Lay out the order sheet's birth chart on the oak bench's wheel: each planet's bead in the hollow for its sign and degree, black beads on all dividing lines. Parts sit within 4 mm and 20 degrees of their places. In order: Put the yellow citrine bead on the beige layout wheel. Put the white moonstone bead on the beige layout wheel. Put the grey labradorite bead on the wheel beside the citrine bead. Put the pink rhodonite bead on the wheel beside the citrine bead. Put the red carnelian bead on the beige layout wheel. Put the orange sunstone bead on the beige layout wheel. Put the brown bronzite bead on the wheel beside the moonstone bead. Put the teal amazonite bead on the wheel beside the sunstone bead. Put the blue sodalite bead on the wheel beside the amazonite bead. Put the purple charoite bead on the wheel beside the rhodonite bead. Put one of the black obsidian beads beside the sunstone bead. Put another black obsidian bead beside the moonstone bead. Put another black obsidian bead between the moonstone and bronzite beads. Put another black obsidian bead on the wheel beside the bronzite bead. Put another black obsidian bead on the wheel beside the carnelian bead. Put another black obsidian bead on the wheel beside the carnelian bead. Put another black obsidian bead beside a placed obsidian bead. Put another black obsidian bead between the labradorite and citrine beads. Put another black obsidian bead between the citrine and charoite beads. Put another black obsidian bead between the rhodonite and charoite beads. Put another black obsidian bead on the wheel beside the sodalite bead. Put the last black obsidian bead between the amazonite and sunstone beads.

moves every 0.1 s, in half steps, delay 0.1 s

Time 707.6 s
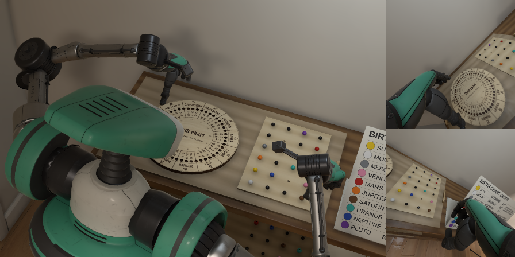C546 R592813499500600499563501578017t517523606i517568608m506544574r490540566l479539560e578809408 L500789565500600500446500416096t515512623i521394624m504394625r487393622l472396602e413772568

R457546571503508500500t500503500 L411490543
R463544565503508500500t500504500 L418490540
R458548573503508500500t500502499i500497499 L414488541
R454552581501508502500t501500500i500499500 L404488548
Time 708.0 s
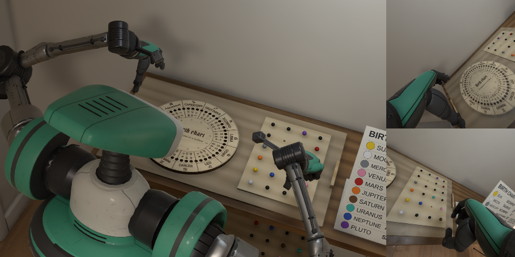C546 R583822513500600499567501574014t517526607i517567608m506544574r490540566l479539560e583804416 L482787574500600500446500416096t515512623i521394624m504394625r487393622l472396602e394775563

R448556586501508502500t500501499i500498499 L396488551
R445558585502508499500t501506498i501495498m500500498r500500498l500501498 L395488552
R447556581502506499500t500501500i500501500m500499500r500499500l500501500 L394488550
R454552577502506499500t500500501m500500501l500500501 L395486549
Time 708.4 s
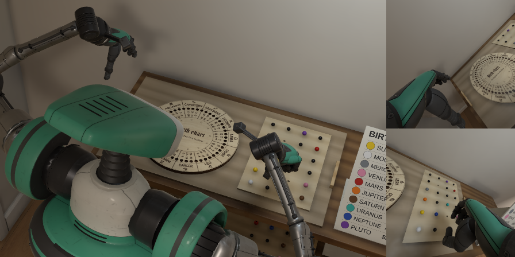C546 R572834530500600500571501570010t517529605i518563606m506544573r490540565l479539559e581817436 L462785584500600500446500416096t515512623i521394624m504394625r487393622l472396602e377778553

R465544561502506499500m500500501r500500501l500500501 L402488544
R472534544 L411488543
R484522526500504500500 L425492536501500502500
R491512516 L439492528
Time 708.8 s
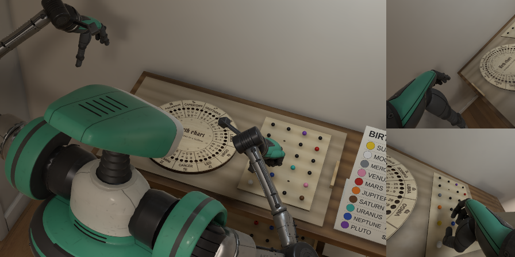C546 R565842542500600500573500568012t517527606i517567607m506543574r490540566l478540559e576824449 L443783593500600499446500416096t515512623i521394624m504394625r487393622l472396602e365778542

R497506507 L459494519
R500502503 L475496513
L487498506
R500500500
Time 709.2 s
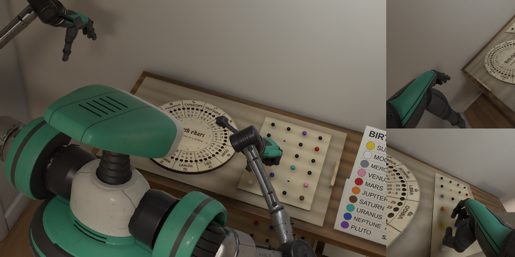C546 R564843543500600500574500567012t517527606i517567607m506543574r490540566l478540559e575825452 L435782597500600500445500416096t515512623i521394624m504394625r487393622l472396602e362778537

hold
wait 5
R498504501 L502498499
R497512502
R494520502
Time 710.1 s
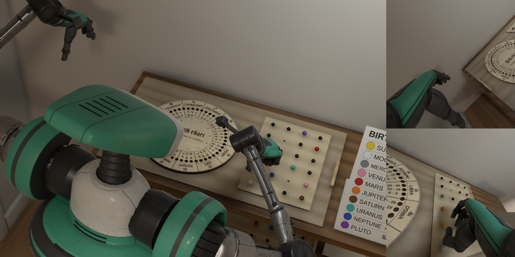C546 R564844543500600500574500567012t517527606i517567607m506543574r490540566l478540559e575825452 L435782597499600500445500416096t515512623i521394624m504394625r487393622l472396602e362778537

R494526502
R497528502
R500528500t500503500i500498501
R500520500t500505500i500496501
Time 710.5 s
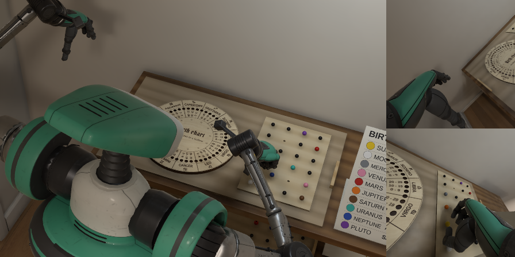C546 R563849544500600500574500567012t517527607i517567607m506543574r490540566l478540559e574826451 L435782597499600500445500416096t515512623i521394624m504394625r487393622l472396602e362778537

R500510500i500495500
Ri500494500
Ri501494500
Rt500501500i501495500
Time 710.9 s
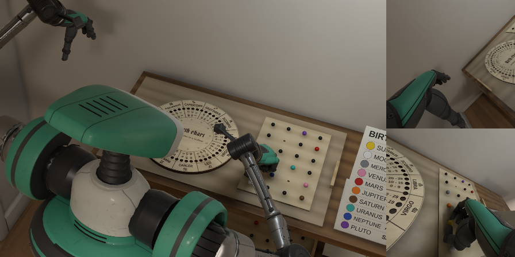C546 R563851544500600500574500567005t517532607i518562608m506543574r490540566l478540559e573827450 L435782597499600500445500416096t515512623i521394624m504394625r487393622l472396602e362778537

Rt500502500i501494500
Rt500503500i500499500
Rt500500499i500498499
Rt501501498i501497497m500500497r500500497l501500498
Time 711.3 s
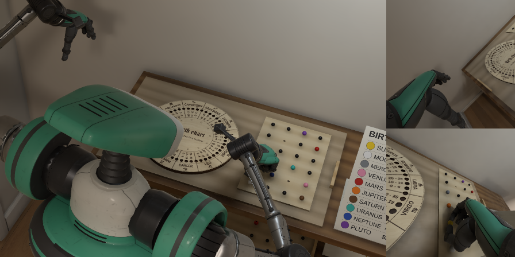C546 R563851544500600500574500567002t517533607i519558609m506543574r490540566l478540559e573827450 L435782597499600500445500416096t515512623i521394624m504394625r487393622l472396602e362778537

hold
Rt501503498i501496498m500500497r500500497l501500497 L500500500
R500494500t500503499m500500497r500500497
R500482500m500500497r500500497l500500498
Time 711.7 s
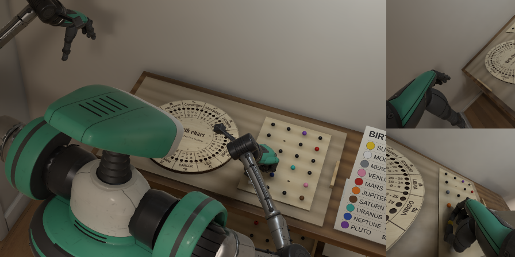C546 R563851544500600500574500567002t518533606i519557607m506543571r490540563l479540557e573827450 L435782597499600500445500416096t515512623i521394624m504394625r487393622l472396602e362778537

R498470504m500500497l500500498
R494464512
R485468528m500501498r500501498l500501498
R477476548
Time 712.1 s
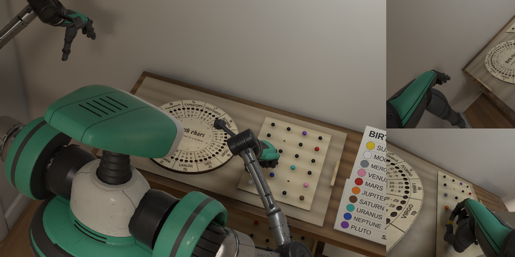C546 R563847545500600500574500567001t518534606i519557608m506543568r490540561l479540555e573826452 L435782597499600500445500416096t515512623i521394624m504394625r487393622l472396602e362778537

R466486570e478490577
R457492591
R449496604
R446498608
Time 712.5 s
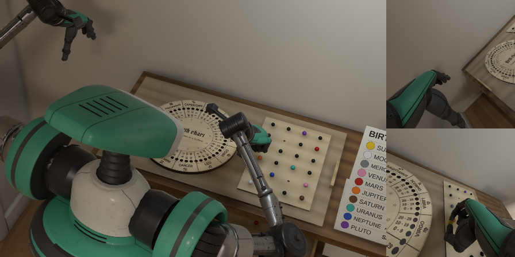C546 R555843560500600499574501567002t518534606i519557608m506544566r490541559l478541554e566824472 L435782597499600500446500416096t515512623i521394624m504394625r487393622l472396602e362778537

R449500604
R451502598
R458504583503500500500
R467506565
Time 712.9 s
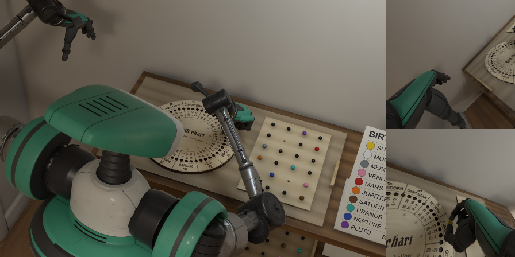C546 R546843578500600499574501567002t518534606i519557608m506544566r490541559l478541554e557820485 L435782597499600500446500416096t515512623i521394624m504394625r487393622l472396602e362778537

R479506544
R488504525
R496502512
hold
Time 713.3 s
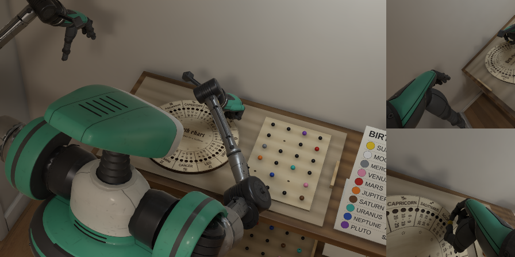C546 R541844588500600499574500567002t518534606i519557608m506544566r490541559l478541554e550816493 L435782597499600500445500416096t515512623i521394624m504394625r487393622l472396602e362778537

R500500503
hold
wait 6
R500500497
hold
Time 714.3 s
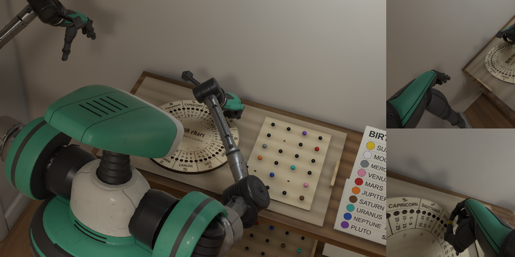C546 R541845589500600500574500567002t518534606i519557608m506544566r490541559l478541554e549816493 L435782597499600500446500416096t515512623i521394624m504394625r487393622l472396602e362778537

hold
R500498500
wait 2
R500506500
R500514500
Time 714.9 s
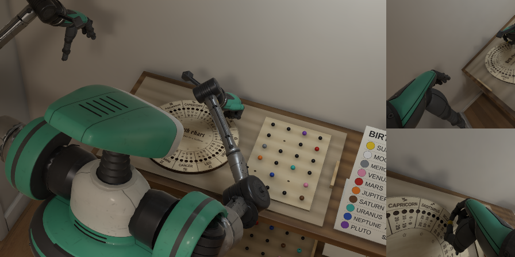C546 R541845589500600500574500567002t518534606i519557608m506544566r490541559l478541554e549816493 L435782597499600500446500416096t515512623i521394624m504394625r487393622l472396602e362778537

R500522500
R500522500t500502499i500497499r500501500
R500518500t500501500i500499500
R500510500t500499500i500501500r500499500
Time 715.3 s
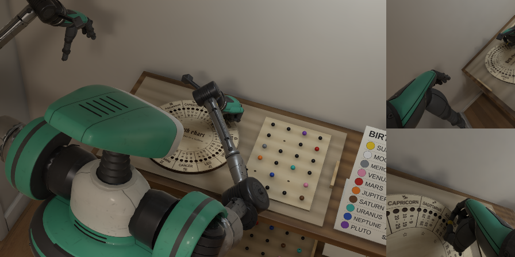C546 R541849589500600500574500567002t518534606i519557608m506544566r490541559l478541553e549818492 L435782597499600500445500416096t515512623i521394624m504394625r487393622l472396602e362778537

Rt500498500i500501500r500499500e504496499
R499502498t500497500i500502499
Rt500497501i500503500
Rt500495500i500507500m500500501r500500501l500500501
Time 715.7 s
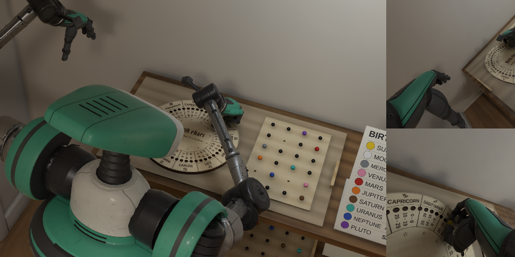C546 R541850589500600500574500567005t518532606i519559608m506544566r490540559l478541553e549818492 L435782597500600500445500416096t515512623i521394624m504394625r487393622l472396602e362778537

R500498500t500498500i499506500m500499504r500500502
Rm500499505l500500502
Rm500500505r500500502
R500494500m500500504r500500502l500500502
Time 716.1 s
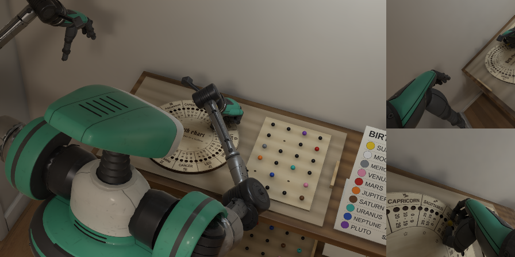C546 R541850589500600500574500567011t518528607i518565608m506543571r490540561l478541555e549818492 L435782597499600500445500416096t515512623i521394624m504394625r487393622l472396602e362778537

R500484500r500500502
R501476494m500500502r500500502l500500502
R504470485r500500502
R511472470t500499500i500501500r500500502
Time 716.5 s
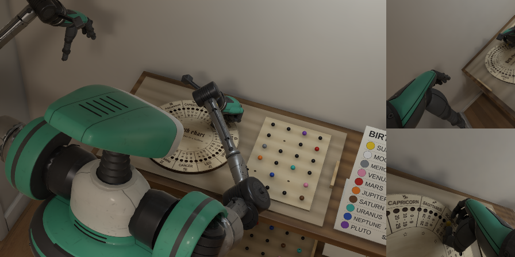C546 R541847589500600500574500567011t518529607i518566608m506544574r490540563l478541557e550817493 L435782597499600500446500416096t515512623i521394624m504394625r487393622l472396602e362778537

R517478451r500500502l500500501
R526488428l501498502
R532496407
R536500394e559528417
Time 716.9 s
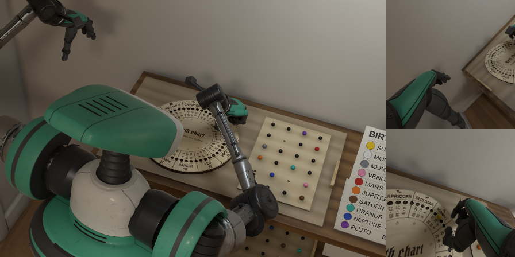C546 R544843580500600501574500567012t518528607i518567608m506544574r490540565l478540558e556820487 L435782597500600500445500416096t515512623i521394624m504394625r487393622l472396602e362778537

R537502389
R537500389
R537500389
R536502392497500500500
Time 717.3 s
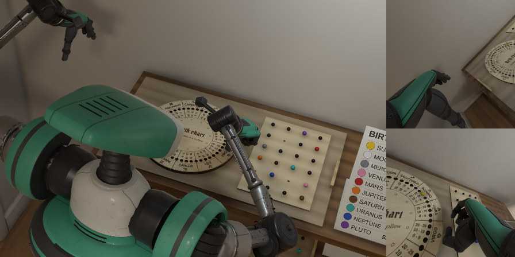C546 R551843559500600501574499567012t518528607i518567608m506544574r490540566l479539559e567825469 L435782597500600500445500416096t515512623i521394624m504394625r487393622l472396602e362778537

R535508397
R530510413e532494409
R522512433
R515510458
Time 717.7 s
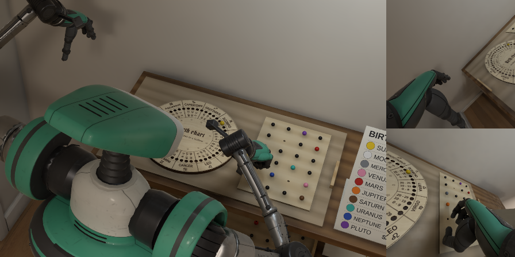C546 R558844539500600501574499567012t518528607i518567608m506544574r490540566l479539559e574826449 L435782597500600500445500416096t515512623i521394624m504394625r487393622l472396602e362778537

R509508474
R505504487
hold
hold
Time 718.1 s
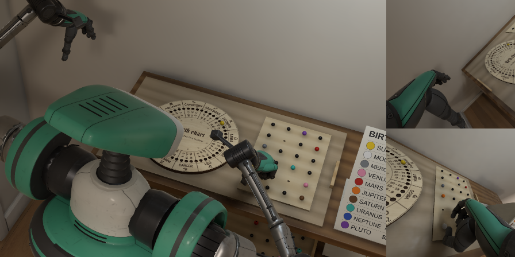C546 R560845532500600500574500567012t518528607i518567608m506544574r490540566l479539559e576825442 L435782597500600500446500416096t515512623i521394624m504394625r487393622l472396602e362778537

R500500500
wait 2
R494508499
R490518500
R490526500
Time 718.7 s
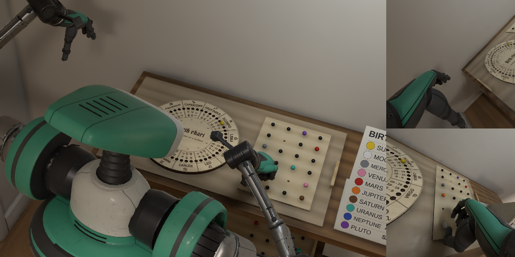C546 R560847532500600500574500567012t518528607i518567608m506544574r490540566l479539559e576825442 L435782597499600500445500416096t515512623i521394624m504394625r487393622l472396602e362778537

R496526501t500503500i500497500
R499520498t500505500i500495500
R500512500i500495500
Ri501495500
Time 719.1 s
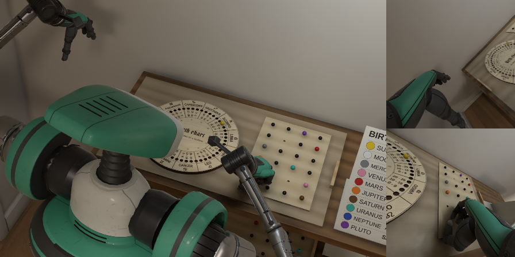C546 R559851532500600500574500567007t518531607i518563608m506544574r490540566l479539559e575827441 L435782597499600500445500416096t515512623i521394624m504394625r487393622l472396602e362778537

Ri501495500
Rt500501500i501495500
Rt500498500i500495500
Rt500500499i500499499
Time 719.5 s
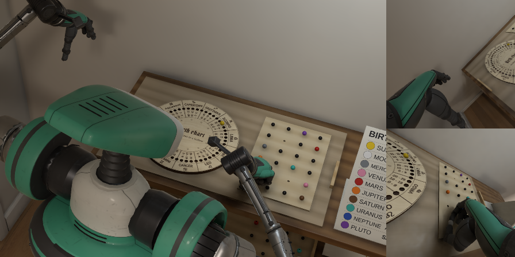C546 R559852532500600500574500567003t518532607i519558608m506544574r490540566l479539559e575827440 L435782597499600500445500416096t515512623i521394624m504394625r487393622l472396602e362778537

Rt500502498i500498498m500500497r500500498l500501498
R499500498r500500497
Rt500504499i500497499m500500497l501500497
Rm500500497r500500497l500500498
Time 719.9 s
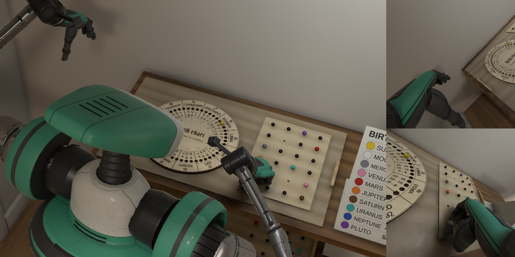C546 R559852532500600500574500567003t518533606i518558608m506544572r490540564l479540558e575827440 L435782597499600500445500416096t515512623i521394624m504394625r487393622l472396602e362778537

R500494500m500500497r500500497l500500498
R500482500m500500497l500500498
R494470502m500500497r500501498l500501498
R486464505
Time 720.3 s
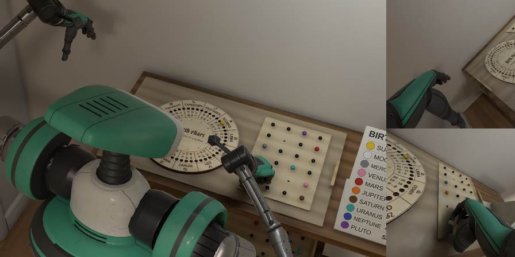C546 R559850532500600500574500567002t517533606i518558608m506544568r490540561l479539555e575827441 L435782597499600500446500416096t515512623i521394624m504394625r487393622l472396602e362778537

R472466512
R454476522
R431486534
R411494543
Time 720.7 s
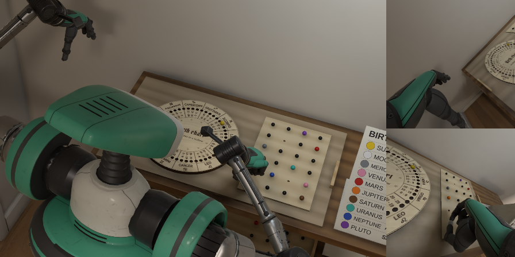C546 R552844535500600500574500567002t517533606i518558608m506544567r491541560l478540554e573827448 L435782597499600500446500416096t515512623i521394624m504394625r487393622l472396602e362778537

R398498550e453512594
R395500552e448506593
R394498550e451492593
R394498550e463466594
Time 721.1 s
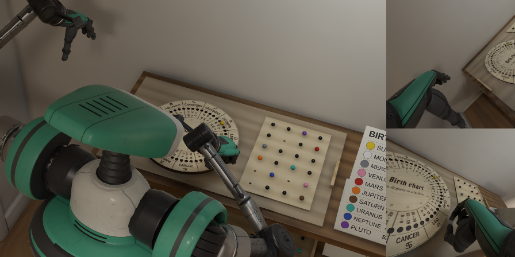C546 R532843545500600500574500567002t517533606i518558608m506544567r491541560l478540554e564830466 L435782597499600500445500416096t515512623i521394624m504394625r487393622l472396602e362778537

R394498550e471446594
R394498550e461444591
R397500548e450450582
R403502546e450446574
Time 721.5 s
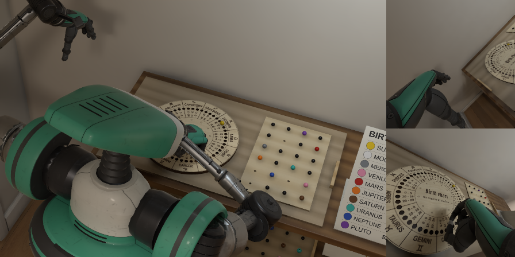C546 R510843555500600500574500567002t517533606i518558608m506544567r491541560l478540554e556822485 L435782597499600500446500416096t515512623i521394624m504394625r487393622l472396602e362778537

R417502539e455444561
R437504529e465454544
R459504519e475466527
R476504512e487478516
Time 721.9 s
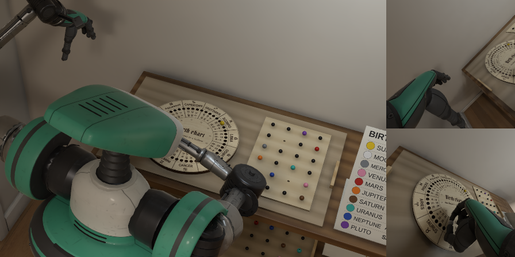C546 R495844562500600500574500567002t517533606i518558608m506544567r491541560l478540554e547811497 L435782597499600500445500416096t515512623i521394624m504394625r487393622l472396602e362778537

R487502506e495482511
R494500502e502484506
Re502488503
hold
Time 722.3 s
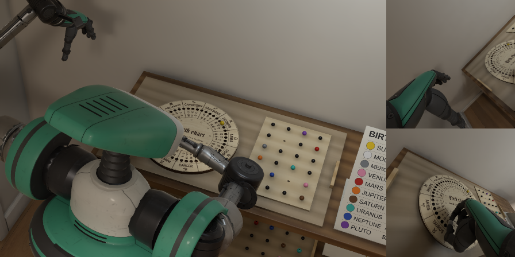C546 R493845563500600500574500567002t517533606i518558608m506544567r491541560l478540554e545807500 L435782597499600500446500416096t515512623i521394624m504394625r487393622l472396602e362779537

hold
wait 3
R500508500e501496502
R500516500e503492500
R502522499e504492502
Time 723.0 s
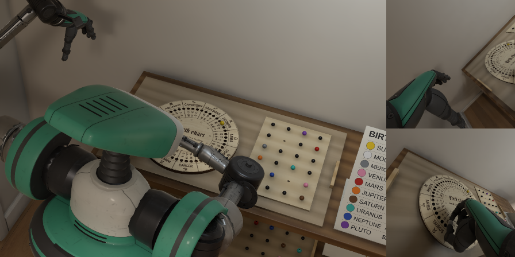C546 R493846563500600500574500567002t517533606i518558608m506544567r491541560l478540554e546806500 L435782597499600500446500416096t515512623i521394624m504394625r487393622l472396602e362778537

R502520499t500501499e503494500
R502518499i500499500e503498500
R500508500t500499500i500501500
R500504500t500498500
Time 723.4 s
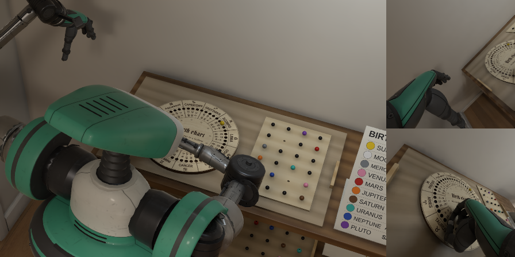C546 R493849563500600500574500567002t517533606i518558608m506544567r491541560l478540554e546805500 L435782597499600500446500416096t515512623i521394624m504394625r487393622l472396602e362778537

Rt500497500i500502499
R500500500t500497500i500503500
Rt500495501i499507500m500500501r500500501l500500501
Rt500497500m500500504r500500502l500499502
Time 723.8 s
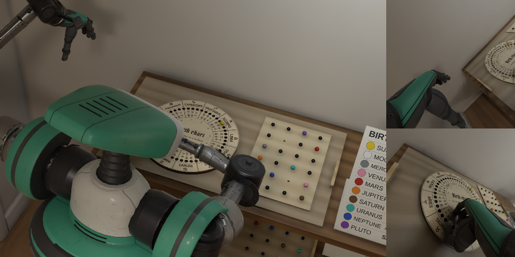C546 R493850563500600500574500567006t517531606i518560608m506544567r491541560l478540554e546805500 L435782597499600500446500416096t515512623i521394624m504394625r487393622l472396602e362778537

Rt500499500m500500506r499500503l501498503
Ri500501500r499500503l501498503
R500494500m500500504r500500503
R500484500r500500502l500500502
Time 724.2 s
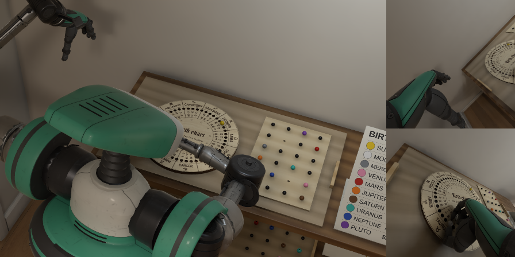C546 R493850563500600500574500567012t517528607i517566608m506544572r490541563l479539557e546805500 L435782597499600500445500416096t515512623i521394624m504394625r487393622l472396602e362778537

R504476499r500500502e505482504
R512470499r500500502e514468502
R529472499t500499500e527464496
R549478500l500500501
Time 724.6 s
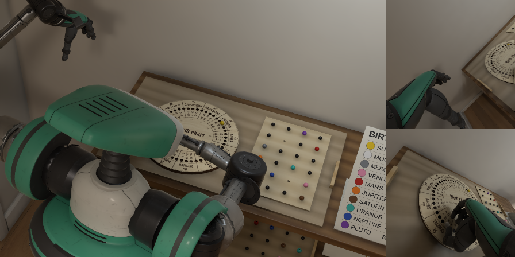C546 R494846563500600500574500567011t517528607i518566608m506544574r490541565l479539559e548802501 L435782597499600500445500416096t515512623i521394624m504394625r487393622l472396602e362778537

R573488503
R593494503500502500500
R607496503
R612498502500502500500e565488450
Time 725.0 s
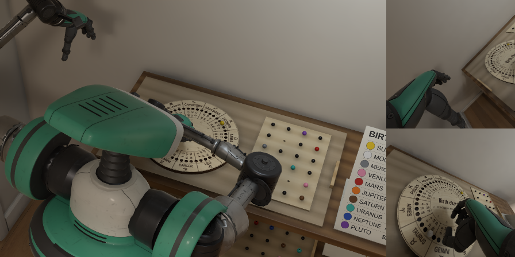C546 R507843564500600500574500567012t517527607i518566608m506544574r490541566l478539560e557799496 L435782597500600500445500416096t515512623i521394624m504394625r487393622l472396602e362778537

R613498504500502500500e560486450
R610498504e555488449
R610500504500502500500e548494450
R611498505e542492449
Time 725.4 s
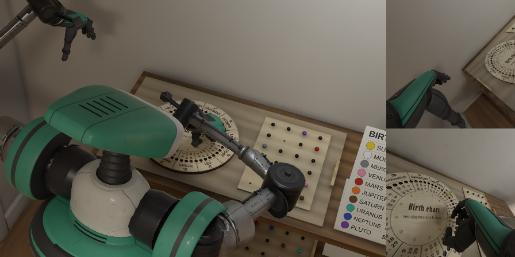C546 R529843565500600500575500566012t517527607i518566608m506544574r490541566l478539560e570797486 L435782597499600500446500416096t515512623i521394624m504394625r487393622l472396602e362779537

R611498505500502500500e536492450
R610498504e531492454
R607500503502502499500e527494459
R602506502502504499500e524496464
